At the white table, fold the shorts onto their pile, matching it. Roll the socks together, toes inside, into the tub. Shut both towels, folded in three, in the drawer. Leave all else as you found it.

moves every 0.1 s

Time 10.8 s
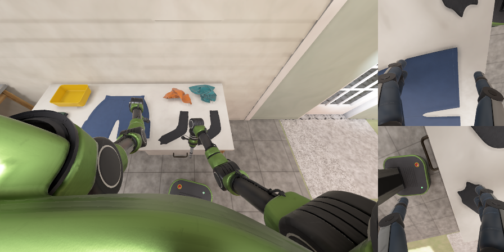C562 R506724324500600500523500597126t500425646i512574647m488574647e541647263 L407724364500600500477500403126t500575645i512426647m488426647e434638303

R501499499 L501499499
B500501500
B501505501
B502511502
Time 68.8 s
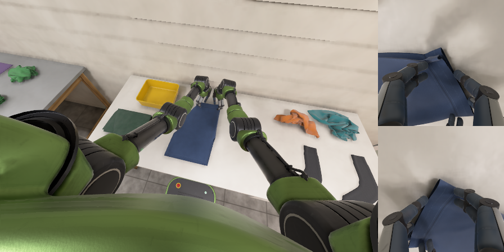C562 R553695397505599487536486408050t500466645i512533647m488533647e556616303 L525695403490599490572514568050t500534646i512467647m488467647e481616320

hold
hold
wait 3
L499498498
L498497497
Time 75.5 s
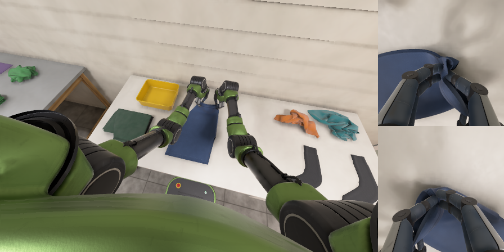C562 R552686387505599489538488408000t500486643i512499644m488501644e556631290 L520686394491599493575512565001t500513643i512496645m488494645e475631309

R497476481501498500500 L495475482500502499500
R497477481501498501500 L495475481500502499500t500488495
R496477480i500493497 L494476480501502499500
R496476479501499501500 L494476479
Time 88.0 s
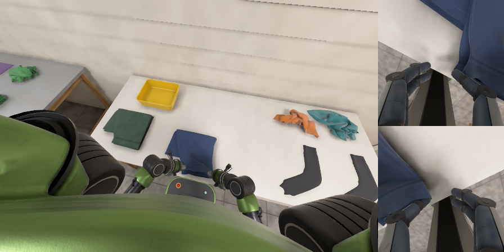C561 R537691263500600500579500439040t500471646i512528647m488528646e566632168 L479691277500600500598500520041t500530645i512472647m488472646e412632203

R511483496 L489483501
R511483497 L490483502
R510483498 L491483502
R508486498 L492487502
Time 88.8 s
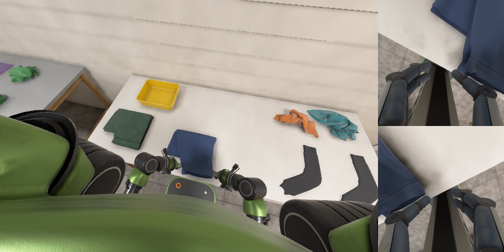C561 R542683262500600500579500439040t500471645i512528647m488528646e553630165 L474683277500600500598500520041t500530645i512472647m488472646e422630195

hold
hold
hold
R499498507499501500500t500491500i500509500m500509500 L502498506500499501500t500508500i500491500m500491500
R498495515499502499500t500485500i500515500m500515500 L503496513500498501500t500515500i500485500m500485500
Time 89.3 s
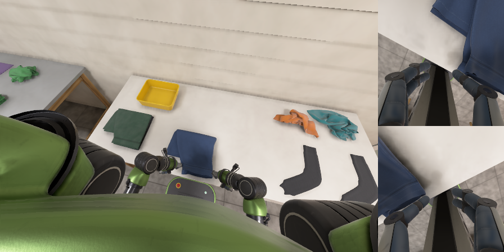C561 R542683262500600500579500438048t500467645i512532647m488532647e553631165 L474683278499600500598500521048t500533645i512468647m488468647e423630195

R497492527499504499500 L506492524499495501500
R496491535499505498500 L507489532499493502500t500508500
R495491540498506498500 L508489536499492502500
R494492542498507498500 L509490538499492503500
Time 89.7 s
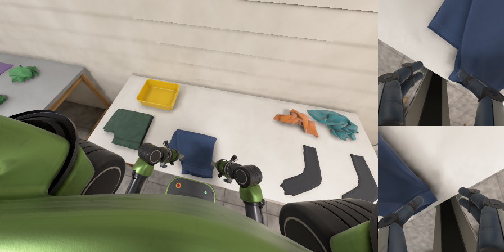C561 R541680273502600498575497434069t500456645i512542647m488542647e558639177 L476680288498600499596502528069t500544646i512457647m488458646e427638204

R494493542498507498500 L509493538499491503500
R494494542499507498500 L509494539499491502500
R494495542499507498500 L509496538499491502500
R493497542499507498500 L509496539500491502500
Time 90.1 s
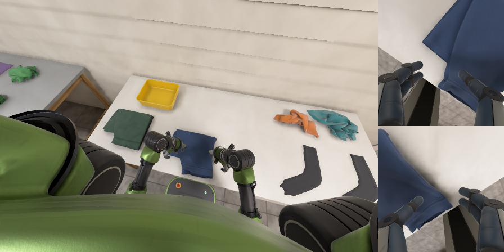C561 R539678287504600496569494428069t500456645i512542647m488543646e560648194 L479678301495600497592505538069t500544646i512457647m488457646e433647218

R493498542498507498500 L509498538500492503500
R493499542498506498500 L509499538499492503500
R493500542498506499500 L509501538499492502500
R493502541499507499500 L510502537499491502500
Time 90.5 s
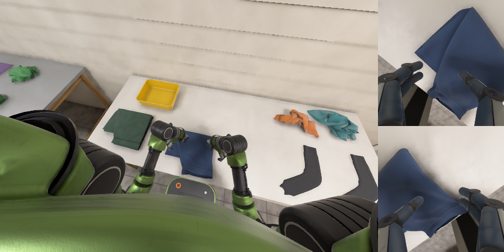C562 R536678301505600493563491423069t500456645i512542647m488543646e558653211 L482678313492600496588509546069t500544646i512457647m488457646e439652232

R493504541499507499500 L510504537499491502500
R492506540499507499500 L510506536499491502500
R492508540498507499500 L510507536499491502500
R492509540498507498500 L510509536500491502500
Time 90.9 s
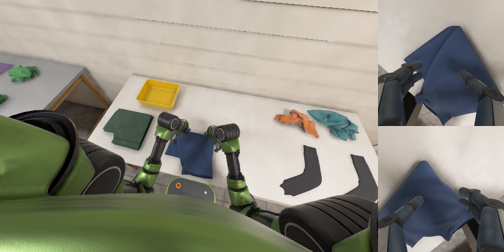C562 R534680315506599490557488418069t500456645i512542647m488543646e556655226 L486680326491599493582512555069t500544646i512457647m488457646e444654245

R492510540499507498500 L511510536500492502500
R492511538499506498500 L510511534500492502500
R493510532500505499500 L509510528499493501500
R495508524500504500500 L507508522500495501500
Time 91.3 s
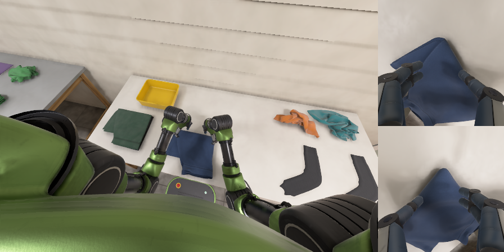C562 R531684327507599487551486415069t500456645i512542647m488543646e553654238 L489684337489599491577514562069t500544646i512457647m488457646e449655255

R497504514500503500500
L502502505
hold
hold
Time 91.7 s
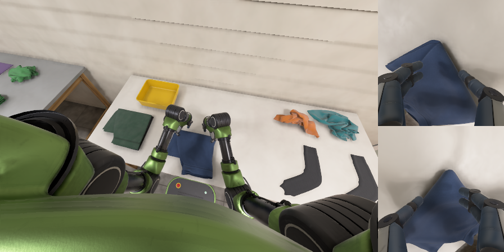C562 R531685330507599487549485414069t500456645i512542647m488543646e552654241 L490685339489599491576514563069t500544646i512457647m488457646e450655258

R500500499
R500500499
hold
L500499499
R500499498
L500498498
hold
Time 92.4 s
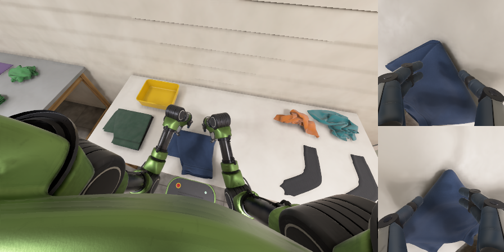C562 R531685330507599487549486414069t500456645i512542647m488543646e552654241 L490685339489599491576514563069t500544646i512457647m488457646e450655258

hold
hold
R500502499 L500503499500499500500
R500506499 L500506499
R500511498 L500512499
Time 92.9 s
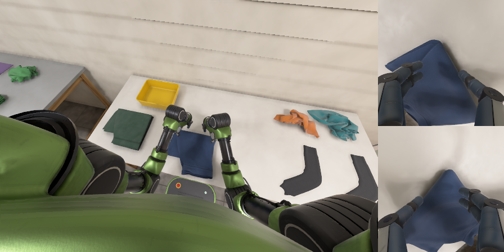C562 R531686330507599487549486414069t500456645i512542647m488543646e552654241 L490685339489599491576514564069t500544646i512457647m488457646e450655257

R500514498 L500515499
R500516498 L499517499
R500517498 L499518498
R500514498501500500500 L499515498
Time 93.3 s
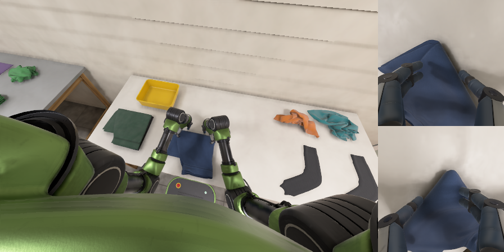C562 R531691329507599487549486414069t500456645i512542647m488543646e553654239 L490691339489599491575514564069t500544646i512457647m488457646e449655256

R500511498 L500512498
R499506499
hold
L500501500
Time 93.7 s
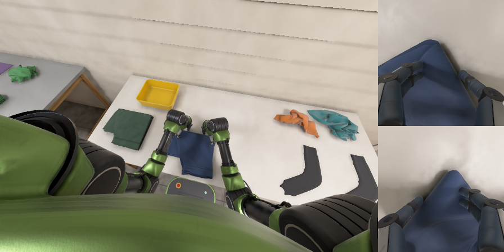C562 R531694329507599488549486414069t500456645i512542647m488543646e553654238 L490694339489599491576514564069t500544646i512457647m488457646e449655255

hold
hold
L500499499
R500500499 L500500499
R501502499 L500501499
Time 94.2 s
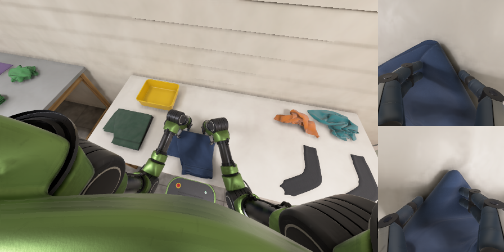C562 R531694329507599488549486414069t500456645i512542647m488543646e553654238 L490694339489599491576514564069t500544646i512457647m488457646e449655255

R501503499 L500503499
R501504499 L500503498
R500504498 L499504498
R500504498 L499504498
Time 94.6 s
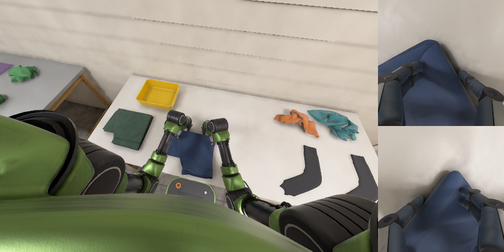C562 R531695329507599488549486414069t500456645i512542647m488543646e553654238 L489696339489599491576514564069t500544646i512457647m488457646e449655255

R500503498 L499504499
R500503498 L500503499
R500503499 L500503499
R500504499 L500504499
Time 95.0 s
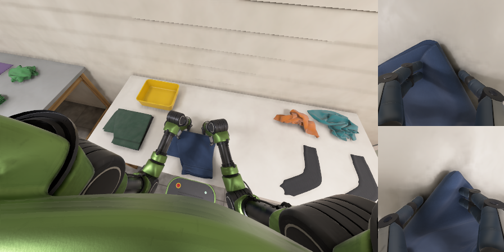C562 R531696329507599488549486414069t500456645i512542647m488543646e553654237 L489696339489599491576514564069t500543645i512457647m488457646e448655255

R501504499i500501500 Lt500501500
L499503498499499500500
Rt500499501 Lt500502500
hold
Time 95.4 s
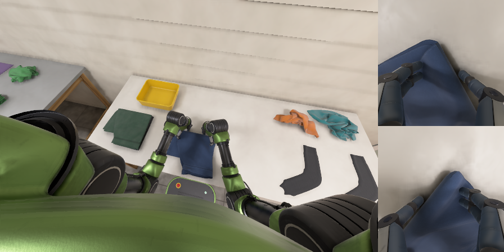C561 R531697330506599489549487414069t500457645i512543647m488543646e553654238 L489697339490599491575513565069t500544645i512457647m488457646e448655255

hold
R501503498t500505500i500495500m500495500 Lt500495500i500505500m500505500
Rt500505500
R501503497i500495500m500495500 L499503498i500505500m500505500
R501502496t500505500i500495500m500495500 L498502497t500495501i500505500m500505500
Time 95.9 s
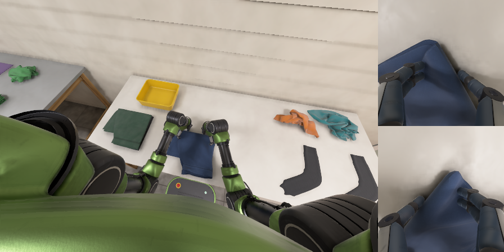C562 R531697329506599489549488414063t500459645i512539647m488539647e553654237 L490697339490599491575513565064t500542645i512461647m488461646e448655254

Rt500505500i500495500m500495500 Lt500495501i500505500m500505500
R501502496t500505500i500495500m500495500 L497502496i500505500m500505500
R501502496t500505500i500495500m500495500 Lt500495500i500505500m500505500
Rt500505500i500495500m500495500 L498503496t500495500i500505500m500505500
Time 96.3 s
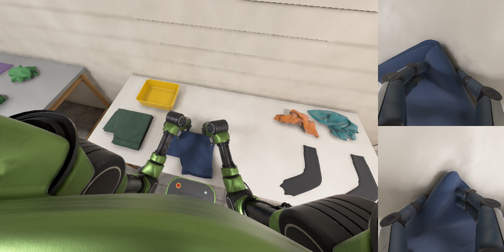C562 R531697329506599489549487414055t500463645i512535647m488535647e553654237 L489697338490599491575513565056t500538646i512466647m488465647e448655254

R501502496t500505500i500495500m500495500 L498503496t500495500i500505500m500505500
R501502497i500495500m500495500 Lt500495500i500505500m500505500
R501503497t500505501i500495500m500495500 L498502497t500495500i500505500m500505500
R501502497i500495500m500495500 L498503497t500495500i500505500m500505500
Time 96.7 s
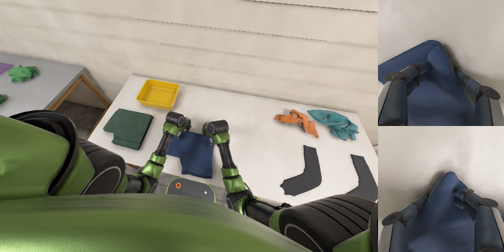C562 R531697328507599489549487414047t500466645i512531647m488531647e554655236 L489697338490599491575513565047t500535645i512471647m488469647e448655253

R501503497t500505500i500494500m500495500 L498503497t500495500i500506500m500505500
R501503496t500505500i500494500m500495500 L498502497t500495500i500506500m500505500
Rt500506500i500494500m500494500 L498503496t500495500i500506500m500506500
R501502497i500494500 L498502497t500495500i500506500
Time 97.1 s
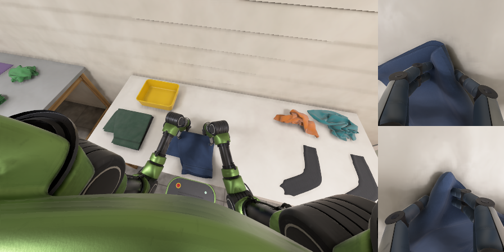C562 R532697327507599488549487414039t500471646i512526647m488527647e554655236 L488697337490599491575514565039t500531646i512476647m488473647e448655253

R501502497t500505500i500494500m500494500 L498503497t500495500i500506500m500506500
R501502497t500506500i500494500m500494500 L498502497t500495500i500507499m500506499
R501502497t500506500i500493500m500494500 L498502497t500495500i500507499m500506500
R501502497t500506499i500493499m500494499 L498502497t500495500i500507499m500506500
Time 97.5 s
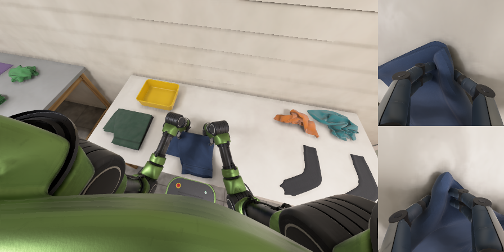C561 R532697327507599488549486414030t500476646i512522648m488524647e554655235 L488697337490599491575514565031t500527646i512481647m488477647e447655253

Rt500506499i500493499m500493499 Lt500495500i500506500m500505500
Rt500506499i500493499 L499503498t500494500i500506500m500506500
Rt500505500m500494500 Lt500494500i500507500m500506500
Rt500505500i500494500 Lt500494499i500507499m500506499
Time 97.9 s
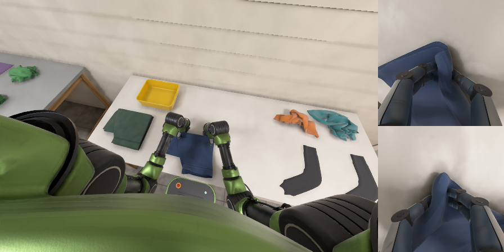C561 R532697326507599488549486414022t500480646i512518647m488521647e554655235 L488697337489599491575514565024t500523646i512484648m488480647e447655252

Rt500505500i500494500m500494500 Lt500498499i500505499m500502499
Rt500506499i500494499m500493499 Lt500492497i500508497m500507498
Rt500502499i500498499m500493499 L499502500t500486495i500512495m500511496
R500502500t500507498i500493498m500494498 Lt500482493i500515494m500515495
Rt500513495i500489496m500489496 L499503500t500486495m500512496
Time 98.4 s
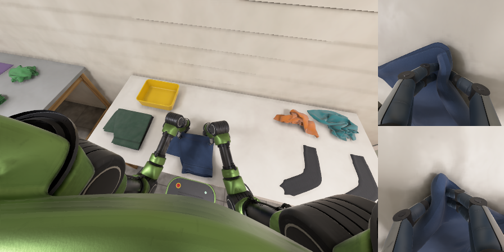C561 R532697326507599488549486414017t500482646i512515647m488518647e554655235 L487697337489599490575514565008t500514643i512491645m488487645e447655252

Rt500518493i500486495m500486495
hold
L499502499
hold
Ri500490497 Lm500508497
Lt500490496
hold
Ri500490496
Rm500490497
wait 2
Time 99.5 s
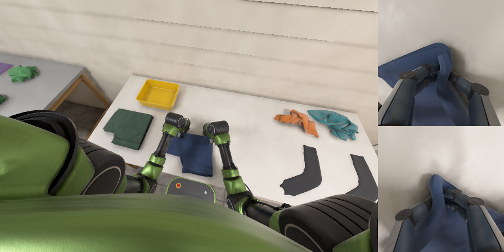C561 R532697327507599488549486414006t500488644i512510645m488513646e554655235 L488697336489599490575514565007t500513643i512492645m488488644e447655252

R501497498 L499497499
R501491497501500500500 L499491498501501499500
R500483496502500501500 L499483496502501498500
R500476494503500501500t500513494i500490496 L498476494i500509496
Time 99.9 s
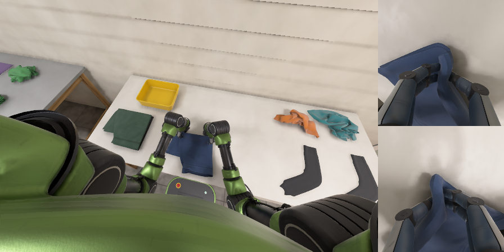C562 R532693325506599489549487414005t500488644i512510645m488511645e554655234 L488694335491599492576513564005t500513643i512492645m488490644e447655251

R499471492 L498471492502500498500m500506498
R499469491503500501500 L498469491502500498500
R499469491 L498469491502500498500
R499469491502499501500 L498469492502500498500i500510496
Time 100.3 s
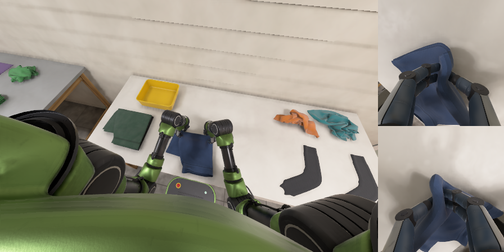C562 R531684323505600492549491413005t500488644i512510645m488511645e554655233 L487684333493600494576509564005t500513643i512492645m488490644e446655250

R499469491502499502500 L497469491502500498500
R498469490503500502500 L497469491502500498500
R498470489503500502500 L497469489502500498500
R498470488503500501500 L497470489502500497500
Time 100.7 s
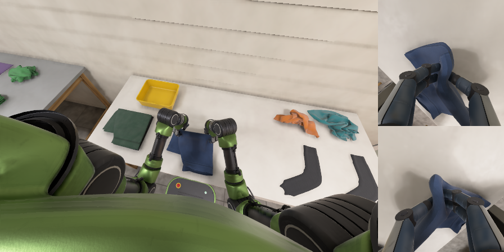C562 R530674320503600495550494413005t500488644i512510645m488511645e554655232 L486674330495600497576506565005t500513643i512492645m488490644e446655249

R498470487503500501500 L496470488502500497500
R498470487502500502500 L496471487
R498471487502500502500 L497471486502500498500
R498472487502500502500 L497472486502500498500
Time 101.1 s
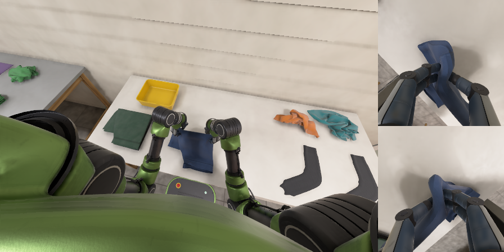C562 R529664316501600498550498413005t500488644i512510645m488511646e554655232 L486664326498600499576502565005t500514643i512493645m488490644e446655248

R498476488502500501500 L497476488
R498481490 L497481491501500499500
R499488493 L498488494
hold
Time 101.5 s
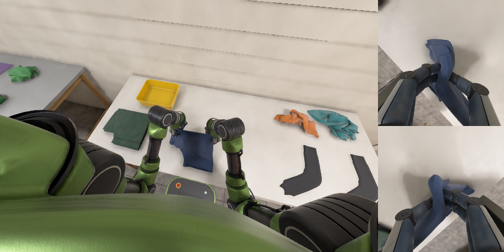C562 R529658314501600500550500413005t500488644i512510645m488511646e554655232 L485658324500600500576500565005t500514643i512493645m488490644e446655248

hold
hold
hold
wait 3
R501498500 L500498499
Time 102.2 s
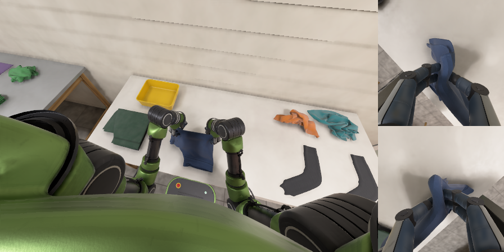C562 R529658313501600500550499413005t500488644i512510645m488511646e554655232 L485658323500600500576500565005t500514643i512493645m488490644e446655249

R501493500e500494500 L500493499e500494500
R501486500e500486499 L500486499e500486500
R500477499e500478499 L500477500e500478500
R500470499e500474502 L499470500e501474503
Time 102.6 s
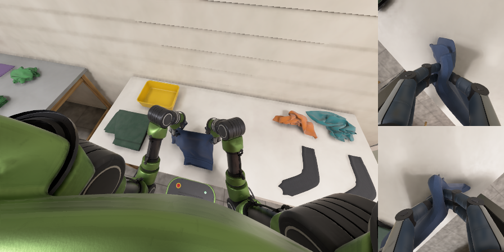C562 R529657313501600500550499413005t500488644i512509645m488511646e554656232 L485658323500600500576500565005t500514643i512493645m488490644e446656249

R500467499e499472503 L499467499e502473504
R500467500e499472504 L499467499e502473504
R500470500e500473502 L500470499t500489496e501473502
R501472499e500473500 L500472500e501473501
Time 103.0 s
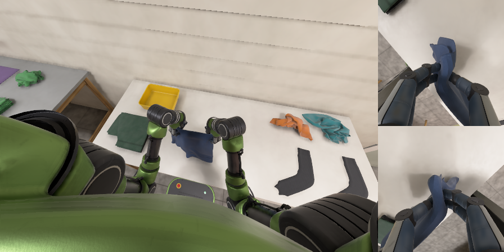C562 R529656313501600500550499413005t500488644i512509645m488511646e554656233 L485656323500600500576500565005t500514643i512493645m488490644e446656250

R501473499e500473499 L500473500m500506498e500473500
R501472499e500473499 L500472499e500473500
R500472499e500473499 L500472499e500473500
R500472499e500473500 L500472499m500507497e500473500
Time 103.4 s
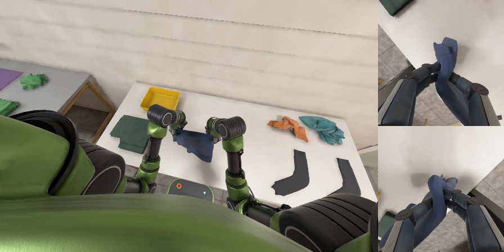C562 R529656313501600500550499413005t500488644i512509645m488511646e554656233 L485656323500600500576500565005t500513643i512493645m488490645e446656250

R500473499e500473499 L499473499e500473500
R500475499e501473498 L499475499e500473499
R500479499e502474495 L499479499e498473495
Re501482495 L500487499e498481496
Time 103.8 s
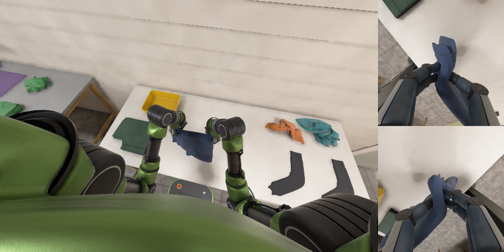C562 R529657313501600500550499413005t500488644i512509645m488511646e554655233 L485657323500600500576500565005t500513643i512493645m488490645e446655249

hold
R501498499
R501498499
hold
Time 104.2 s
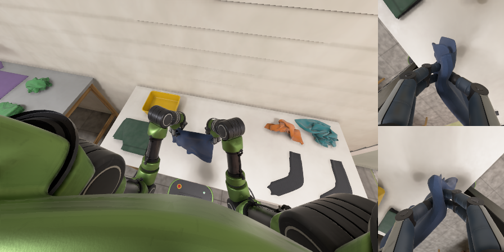C562 R529658313501600500550499413005t500488644i512509645m488511646e554655232 L485658324500600500576500565005t500514643i512493645m488490645e446655248

hold
hold
hold
hold
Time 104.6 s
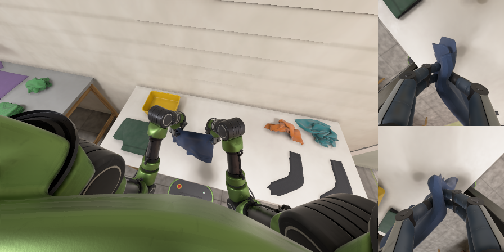C562 R529658313501600500550499413005t500488644i512509645m488511646e554655232 L485658323500600500576500565005t500514643i512493645m488490645e446655248

hold
hold
hold
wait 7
B499502500
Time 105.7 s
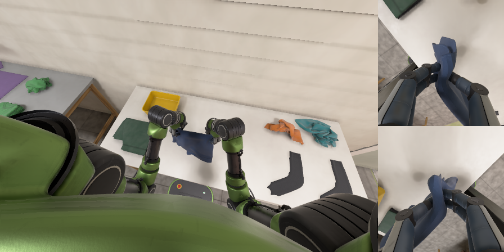C562 R529658313501600500550499413005t500488644i512509645m488511646e554655232 L485658323500600500576500565005t500514643i512493645m488490645e446655248

B498507500
B496515500
B493523500
B490532500
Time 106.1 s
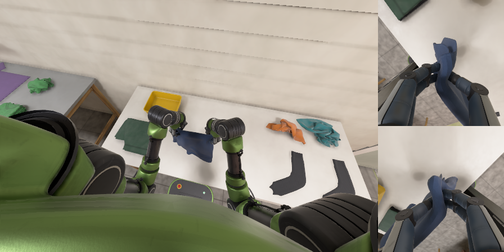C562 R528658313500600500550500413005t500488644i512509645m488511646e552655232 L484658323499600500576500565005t500514643i512493645m488490645e444655248

B488540500
B487547500
B485552501
B483557501
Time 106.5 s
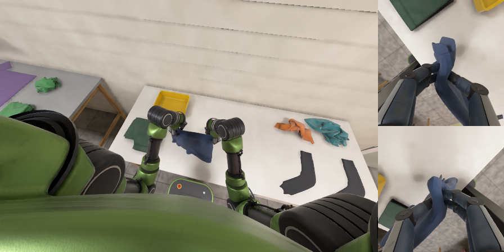C562 R529658313501600500550499413005t500488644i512509645m488511646e554655232 L485658323500600500576500565005t500514643i512493645m488490645e445655248

B481562501
B480566500
B480569500
B479570500
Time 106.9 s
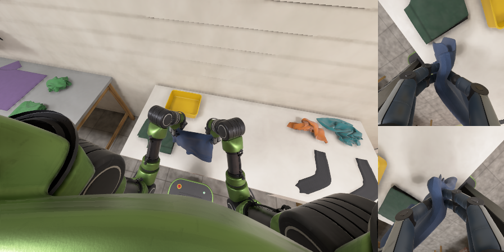C562 R529658313501600500550499413005t500488644i512509645m488511646e554655232 L485658323500600500576500565005t500514643i512493645m488490645e445655248

B479571501
B479571501
B480570501
B480567500
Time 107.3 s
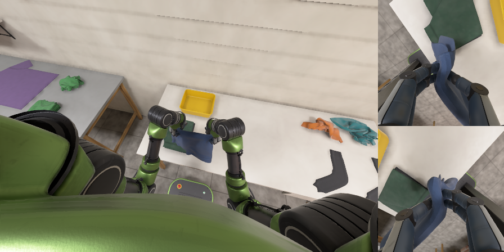C562 R529658313501600500550499413005t500488644i512509645m488511646e554655232 L485658323500600500576500565005t500514643i512493645m488490645e446655248

B481564500
B482560500
B484555501
B485548501
